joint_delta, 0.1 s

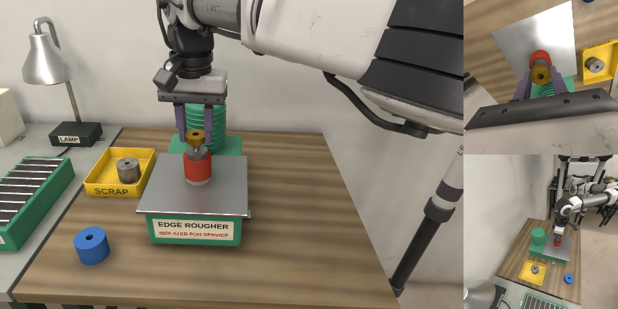R joints -46 108 88 108 73 86 -146, 705 -81 201, 0 0 -100, 100 -10 0, 36. Torso joints 646. Base. Camera 636 405 480, 0 -84 -55, -100 -1 2

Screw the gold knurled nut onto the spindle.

R501495507503506495499464 B500500500
